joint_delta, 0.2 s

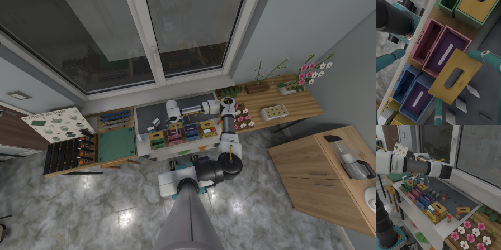R joints 75 27 -95 114 84 -84 86, 419 2 882, -21 2 -98, 98 1 -21, 136, tips 0 -79 200, 62 36 200, -62 36 200. Torso joints 430. Base. Camera 38 -19 1929, 35 -8 -93, -22 -97 0

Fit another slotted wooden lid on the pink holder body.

R488481498525500503544485t500500500i488498501m512498501 B500500500
